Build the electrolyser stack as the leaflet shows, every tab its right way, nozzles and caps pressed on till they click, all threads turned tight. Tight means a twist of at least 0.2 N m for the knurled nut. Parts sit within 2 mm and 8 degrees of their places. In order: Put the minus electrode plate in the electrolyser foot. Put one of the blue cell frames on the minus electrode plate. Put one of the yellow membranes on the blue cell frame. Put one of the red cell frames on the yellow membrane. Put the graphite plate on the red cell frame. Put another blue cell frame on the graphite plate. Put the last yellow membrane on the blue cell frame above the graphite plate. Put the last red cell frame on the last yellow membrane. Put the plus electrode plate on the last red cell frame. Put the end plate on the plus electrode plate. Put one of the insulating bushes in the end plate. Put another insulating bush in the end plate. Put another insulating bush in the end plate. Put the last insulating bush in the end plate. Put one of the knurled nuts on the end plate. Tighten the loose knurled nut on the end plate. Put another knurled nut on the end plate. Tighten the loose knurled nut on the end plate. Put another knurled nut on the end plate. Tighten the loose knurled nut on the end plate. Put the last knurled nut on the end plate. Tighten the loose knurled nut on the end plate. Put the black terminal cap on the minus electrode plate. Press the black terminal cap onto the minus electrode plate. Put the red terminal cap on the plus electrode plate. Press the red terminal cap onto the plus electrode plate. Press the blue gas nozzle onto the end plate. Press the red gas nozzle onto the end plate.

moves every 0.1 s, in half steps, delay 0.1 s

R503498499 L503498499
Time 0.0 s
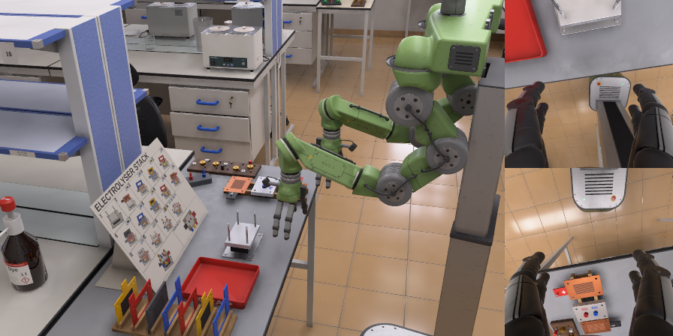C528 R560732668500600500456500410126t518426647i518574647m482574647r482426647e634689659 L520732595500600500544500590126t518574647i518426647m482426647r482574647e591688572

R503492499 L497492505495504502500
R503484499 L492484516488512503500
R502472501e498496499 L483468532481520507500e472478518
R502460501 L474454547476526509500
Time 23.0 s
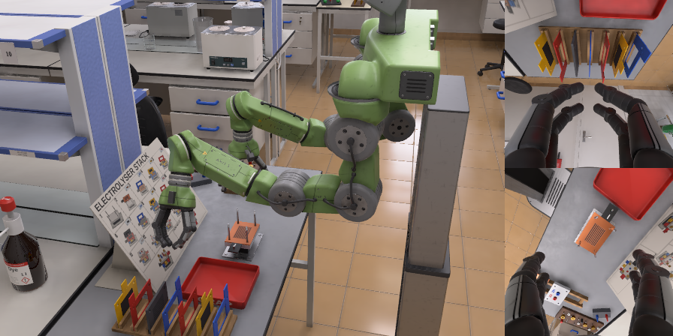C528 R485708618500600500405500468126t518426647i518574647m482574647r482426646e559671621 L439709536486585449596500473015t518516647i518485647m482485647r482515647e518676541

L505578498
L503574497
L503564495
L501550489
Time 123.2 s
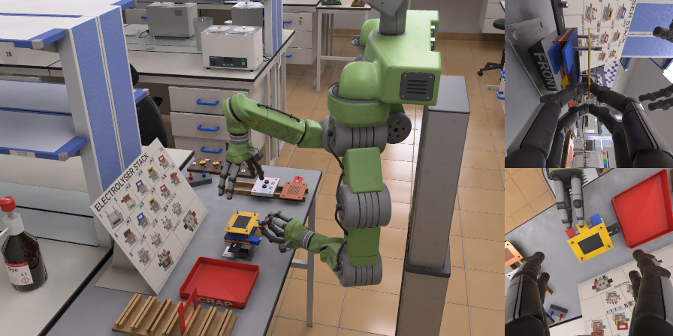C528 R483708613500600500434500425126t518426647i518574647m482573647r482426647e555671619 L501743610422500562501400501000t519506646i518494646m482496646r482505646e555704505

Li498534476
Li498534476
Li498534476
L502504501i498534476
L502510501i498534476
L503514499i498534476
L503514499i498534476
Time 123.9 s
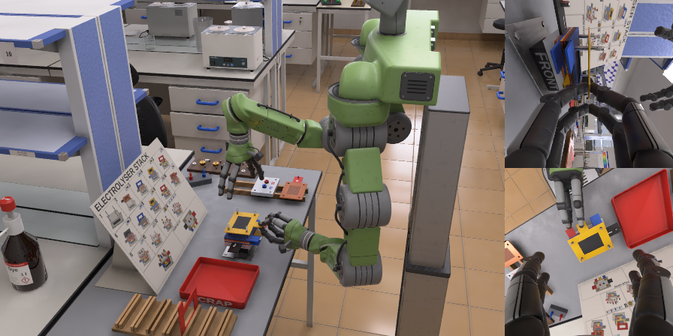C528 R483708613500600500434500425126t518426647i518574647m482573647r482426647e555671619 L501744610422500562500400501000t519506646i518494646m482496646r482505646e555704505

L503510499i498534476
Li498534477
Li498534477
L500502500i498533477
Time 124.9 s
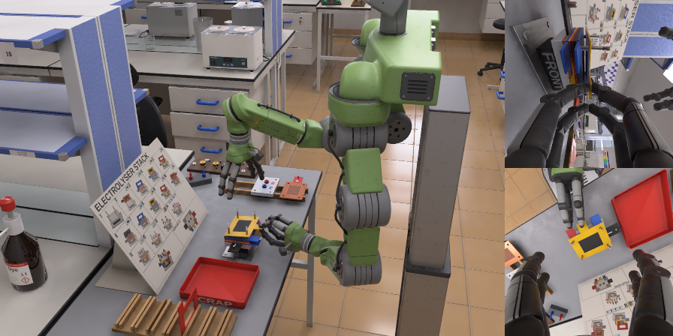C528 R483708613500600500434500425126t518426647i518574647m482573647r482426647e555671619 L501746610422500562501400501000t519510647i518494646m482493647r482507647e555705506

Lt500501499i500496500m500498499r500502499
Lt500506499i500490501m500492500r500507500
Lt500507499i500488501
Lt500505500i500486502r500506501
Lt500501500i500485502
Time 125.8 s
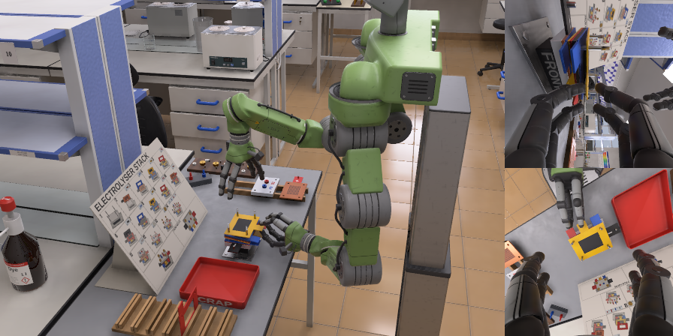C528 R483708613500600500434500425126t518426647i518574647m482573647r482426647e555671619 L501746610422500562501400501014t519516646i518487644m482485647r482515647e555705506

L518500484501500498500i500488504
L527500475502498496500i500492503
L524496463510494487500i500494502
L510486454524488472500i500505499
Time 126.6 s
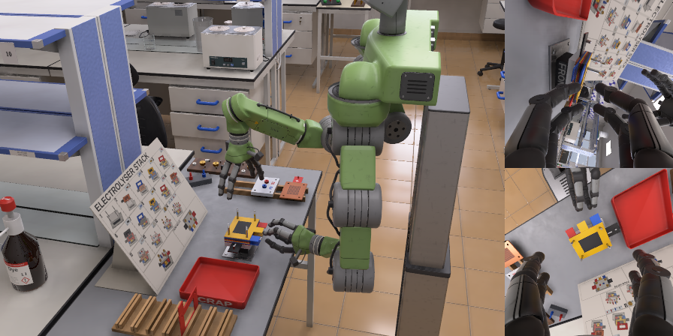C528 R483708613500600500434500425126t518426647i518574647m482573647r482426647e555671619 L504742595415509551476406476019t519516646i518481647m482485647r482515647e550701495

L452472436540452470500
L447472438540448475500i500501500
L445474437539446478500
L445472437539444483500
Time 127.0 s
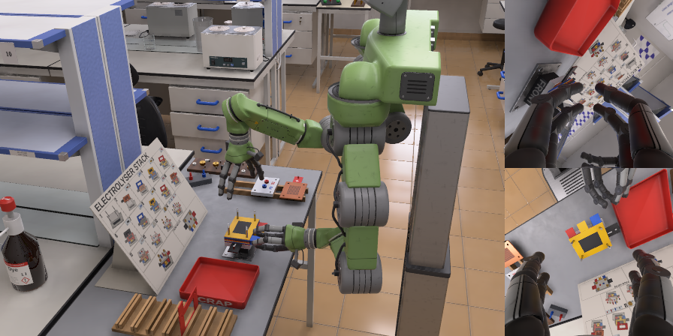C528 R483708613500600500434500425126t518426647i518574647m482573647r482426647e555671619 L493737580405518525470425441016t519516646i518484647m482485647r482515647e554699493

L443474436538442485500
L442474436537442486500
L442474436536440488500
L443476434535440490500
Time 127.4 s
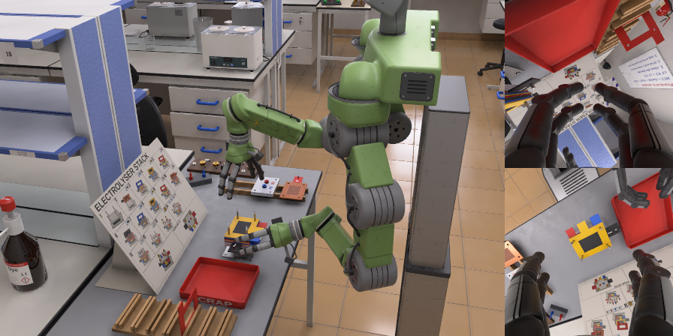C528 R483708613500600500434500425126t518426647i518574647m482573647r482426647e555671619 L481732566404528493491448415016t519516646i518484647m482484647r482515647e562700498

L443476432535440490500
L443476432535438492500
L444478430534438494500
L445480428534438494500
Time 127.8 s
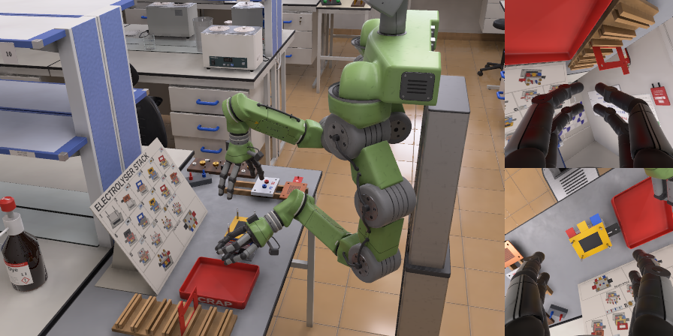C528 R483708613500600500434500425126t518426647i518574647m482573647r482426647e555671619 L469728550417541462527472408016t519516646i518484647m482484647r482515647e565702510

L446480426536438494500
L447480425536440494500
L447482425535440492500
L449486424535440490500
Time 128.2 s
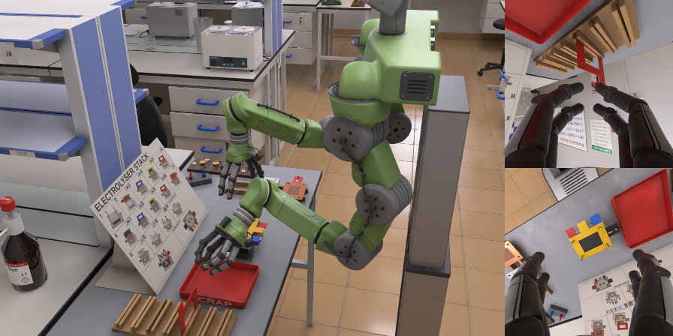C528 R483708613500600500434500425126t518426647i518574647m482573647r482426647e556671619 L457725533444559442568494427016t519516646i518484647m482484647r482515647e553703528

L451492425536442488500
L452498427537444486500
L461500436534452485500
L474500452526464488500
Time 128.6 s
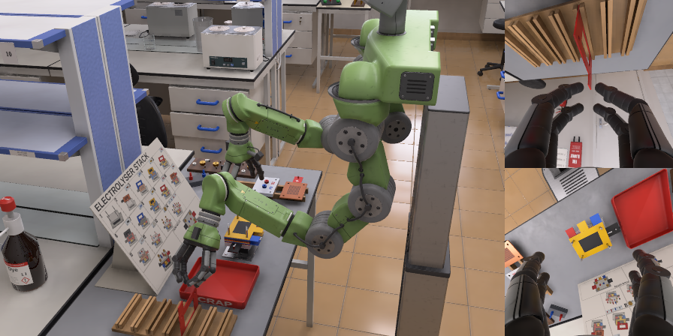C528 R483708613500600500434500425126t518426647i518574647m482573647r482426647e556671619 L449725519471576442590501456016t519516646i518484647m482484647r482515647e537700532

L487500472517478492500
hold
L503498499
hold
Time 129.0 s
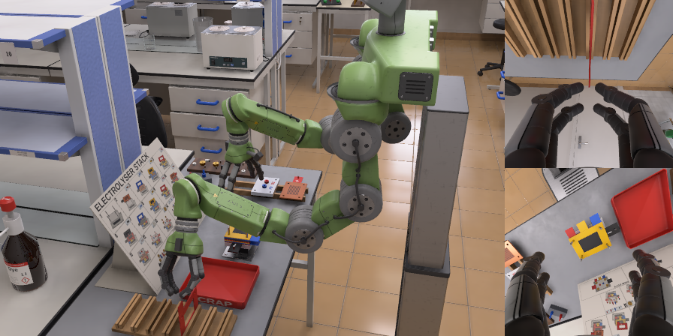C528 R483708613500600500434500425126t518426647i518574647m482573647r482426647e556671619 L445726512486585449596500474016t519516646i518484647m482484647r482515647e526695532

hold
hold
L500510496
L499520488
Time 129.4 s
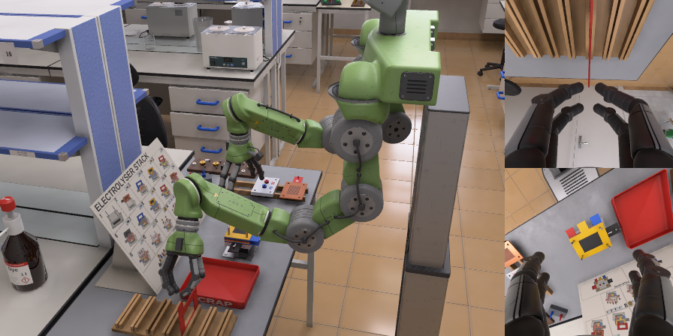C528 R483708613500600500434500425126t518426647i518574647m482573647r482426647e556671619 L445726512486585449596500473016t519516646i518484647m482484647r482515647e526695532

L499526484
L499526484
L500524487
L499518488
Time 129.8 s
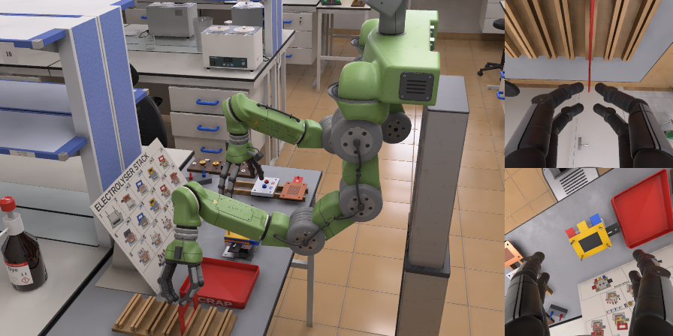C528 R483708613500600500434500425126t518426647i518574647m482573647r482426647e556671619 L444732509486585449596499473016t519516646i518484647m482484647r482515647e527697531

hold
L501502498
L502498501
hold
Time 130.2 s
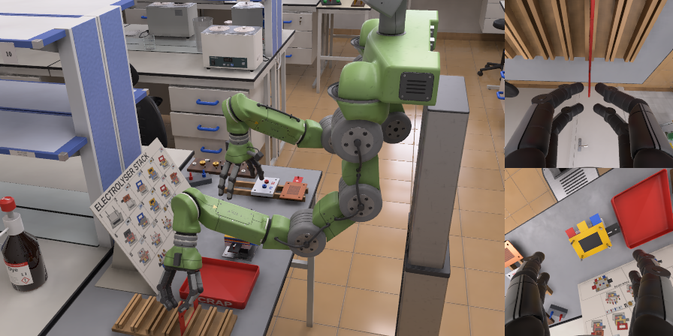C528 R483708613500600500434500425126t518426647i518574647m482573647r482426647e556671619 L444734508486585449596500473016t519516646i518484647m482484647r482515647e527697530

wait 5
Lt500496501i500505500m500505500r500495500
hold
Lt500496500i500506500m500505500r500494500
Lt500494500i500506500m500505500r500494500
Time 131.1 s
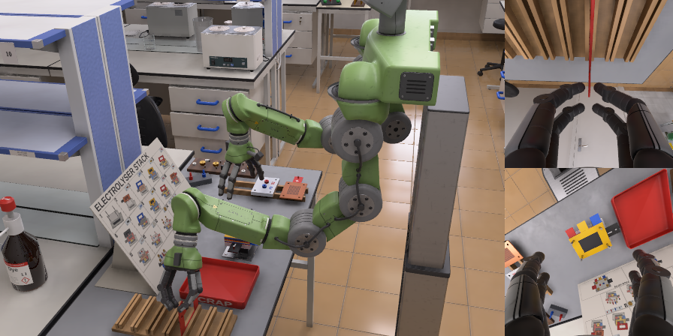C528 R483708613500600500434500425126t518426647i518574647m482573647r482426647e556671619 L444734508486585449596500473010t519513647i518487647m482487647r482512647e527697530

Lt500494500i500506500m500505500r500494500
Lt500495500i500506500m500505500r500495500
Lt500498499i500503499m500502499r500498499
L502498501t500490495i500515492m500514493r500486493
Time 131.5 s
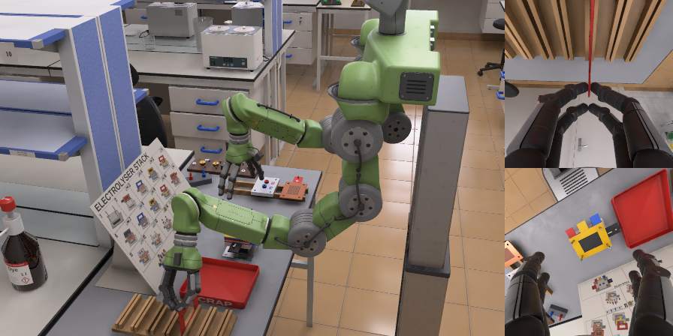C528 R483708613500600500434500425126t518426647i518574647m482573647r482426647e556671619 L444734508486585449596500473000t519508647i518492648m482492647r482507647e527697530

Lt500481489i500527483m500525484r500474484
Lt500476485i500534477m500532478r500467477
Li500532478m500531479
L504490502i500533478m500531480
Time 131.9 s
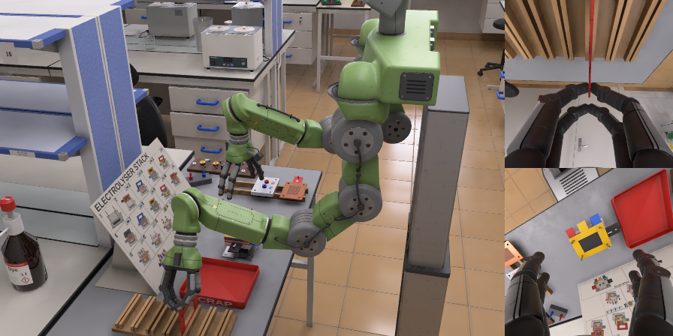C528 R483708613500600500434500425126t518426647i518574647m482573647r482426647e556671619 L444734508486585449596500473000t519507646i518494646m482495645r482504646e527697530

L504478502r500469479
L502468501
L502464501
L503458503500502500500
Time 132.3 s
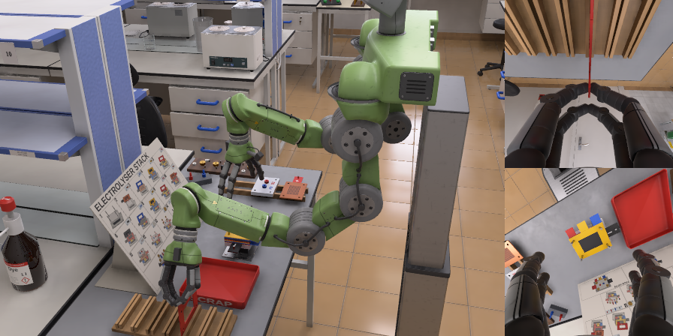C528 R483708613500600500434500425126t518426647i518574647m482573647r482426647e556671619 L444729508486585449596500473000t519507646i518494646m482495645r482504645e527696531

L504452506497506501500
Re498498499 L507454519492518503500e507506508
L512464536483534503500
L517472554476548504500
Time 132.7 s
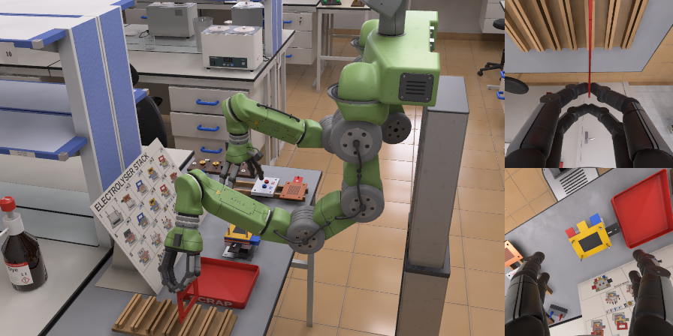C528 R483708613500600500434500425126t518426647i518574647m482573647r482426647e556671619 L444719512477582447592499460000t519506646i518494646m482495645r482504645e529697532

L521478565473556505500
L525486571473560505500
L525490573472560503500
L529494575471560502500
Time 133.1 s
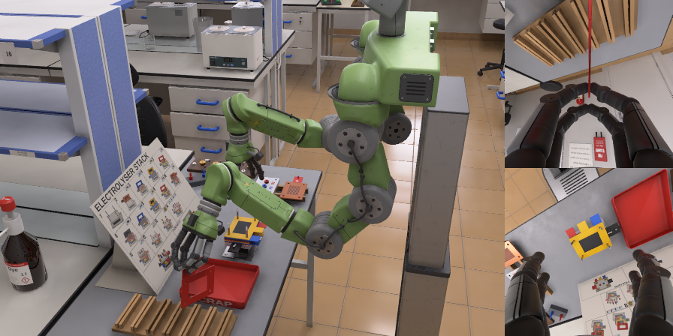C528 R483708613500600500434500425126t518426647i518574647m482573647r482426647e556670619 L447715525454571446571492430000t519506646i518494646m482495645r482504645e540701532

L534498580471560502500
L539500582471560502500
L544502582468558503500
L548504582467556505500
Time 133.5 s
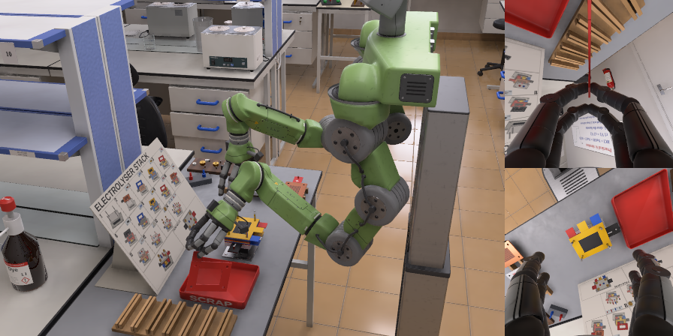C528 R483708613500600500434500425126t518426647i518574647m482573647r482426647e556670619 L455715544430558458530472409000t519506646i518494646m482495645r482504645e556703525

L553508582464556506500
L557510581463554509500
L560514581462554511500
L561516579460552515500
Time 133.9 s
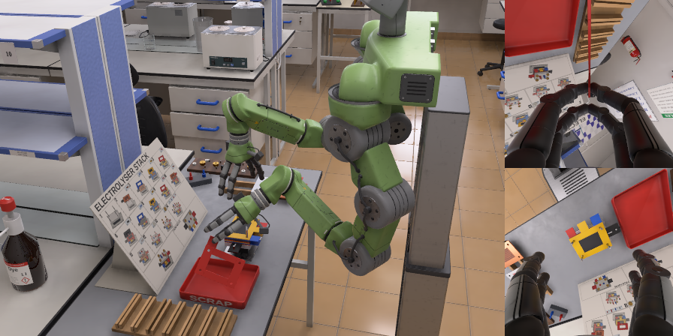C528 R483708613500600500434500425126t518426647i518574647m482573647r482426647e556670619 L466716562413544476497447415000t519506646i518494646m482495645r482504645e562703514

L563518578461550517500
L567520575461550522500
L568520571462550524500
L570522568463548527500
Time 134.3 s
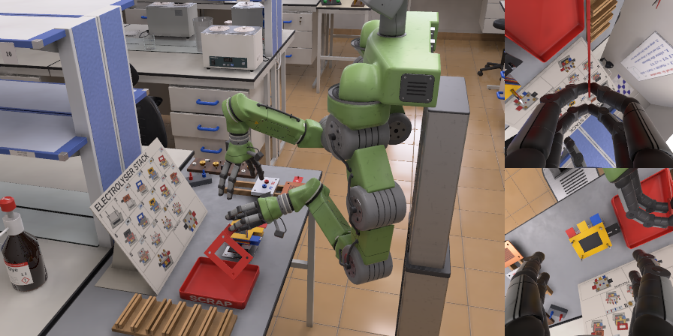C528 R483708613500600500434500425126t518426647i518574647m482573647r482426647e555670619 L478719577404528496481426435000t519506646i518494646m482495645r482504645e560703507

L568524567464548530500
L567524564467548533500
L565526563471550535500
L564528563471550535500
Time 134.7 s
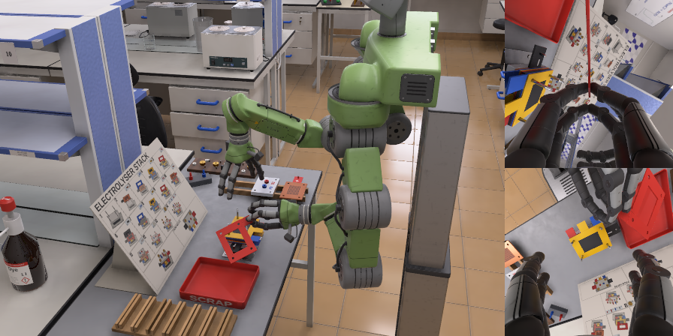C528 R483708613500600500434500425126t518426647i518574647m482573647r482426647e556670619 L494723594405507529483407467000t519506646i518494646m482495645r482504645e554703500

L562530562471550535500
L557530562473552529500
L552534564474552523500
L540532556477546516500
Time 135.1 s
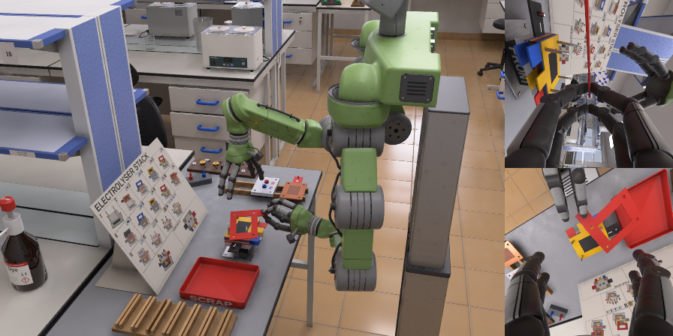C528 R483708613500600500434500425126t518426647i518574647m482573647r482426647e556670619 L506729608421496561497401490000t519506646i518494646m482495645r482504645e552703499

L527526541481534509500
L515516525488522503500
L506508511
hold
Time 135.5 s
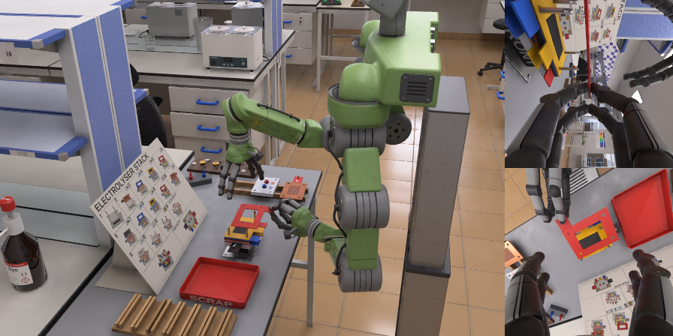C528 R483708613500600500434500425126t518426647i518574647m482573647r482426647e556670619 L510733615433500574501400500000t519506646i518494646m482495645r482504645e554703498

hold
hold
hold
L491502509e507490514
L481504518497500501500
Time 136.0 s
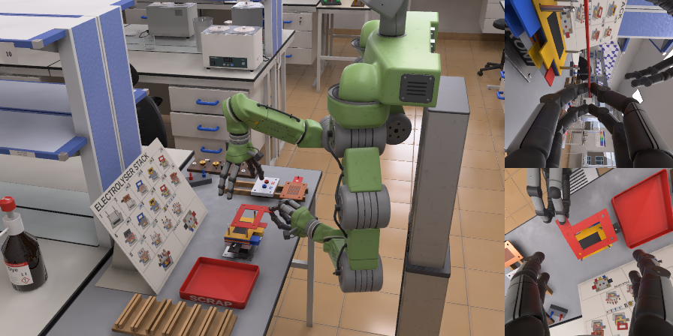C528 R483708613500600500434500425126t518426647i518574647m482573647r482426647e556670619 L510733615433500574500400500000t519506646i518494646m482495645r482504645e555702499

L474506523495500502500t499478488
L474510523493500501500
L484512517
L495514506
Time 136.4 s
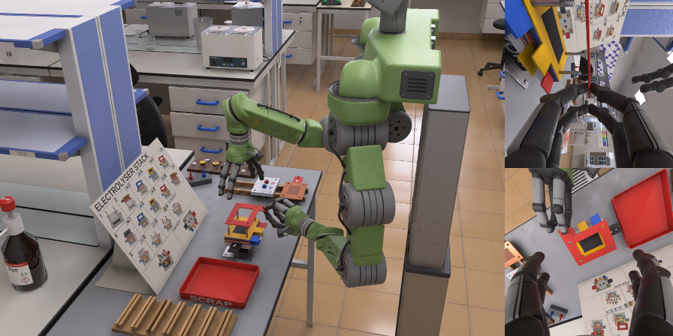C528 R483708613500600500434500425126t518426647i518574647m482573647r482426647e556670619 L505735619433502574501400503000t519507646i518494646m482495645r482504645e557703503

L500514500
L503510499
L503506499
L503506499
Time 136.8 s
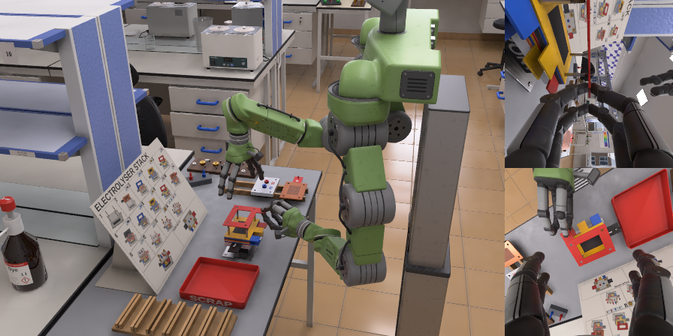C528 R483708613500600500434500425126t518426647i518574647m482573647r482426647e556670619 L504738620433502574501400503000t519507646i518494646m482495645r482504645e557704505

hold
hold
L502502501
hold
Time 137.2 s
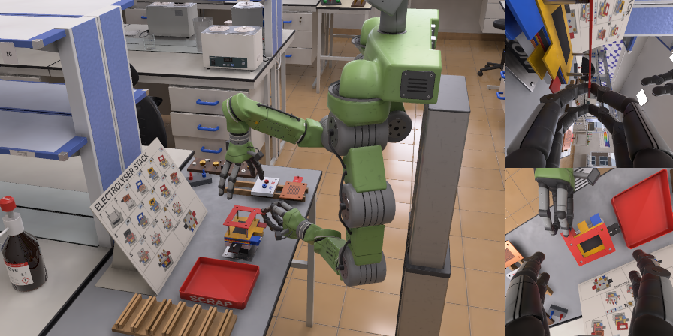C528 R483708613500600500434500425126t518426647i518574647m482573647r482426647e556670619 L504739620433502574501400504000t518507646i518494646m482495645r482504645e557704505

hold
L503500499500498500500
L504502500
L504502502
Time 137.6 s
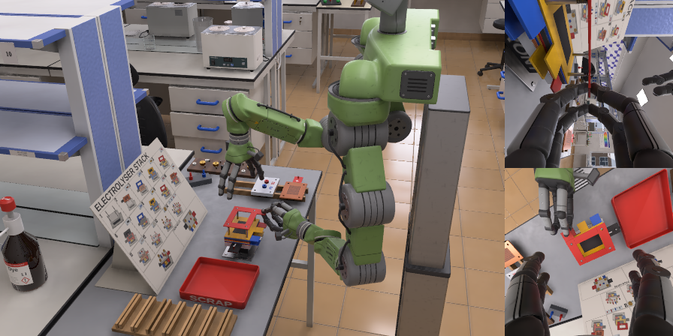C528 R483708613500600500434500425126t518426647i518574647m482573647r482426647e556670619 L504739620432502574501400504000t518507646i518494646m482495645r482504645e557704506

L501500503
hold
L500498500
hold
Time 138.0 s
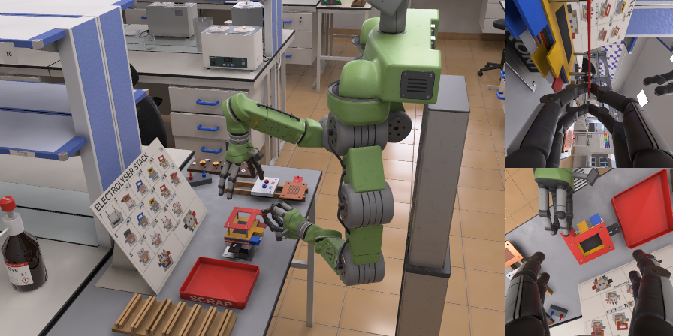C528 R483708613500600500434500425126t518426647i518574647m482573647r482426647e556670619 L504739620432502574501400504000t518507646i518494646m482495645r482504645e557704506

L501498498
L501500498
L502500496
hold
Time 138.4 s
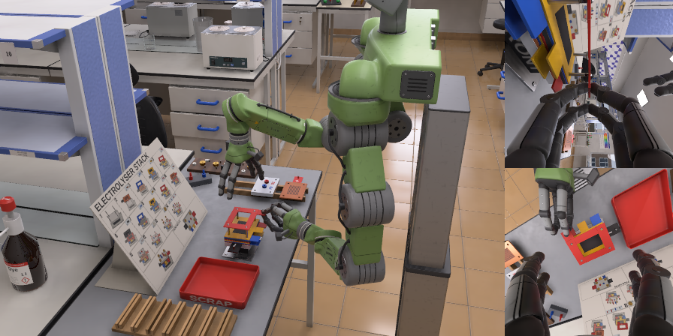C528 R483708613500600500434500425126t518426647i518574647m482573647r482426647e556670619 L504739620432502574501400504000t518507646i518494646m482495645r482504645e557704506

L504498500
hold
L502498501
hold
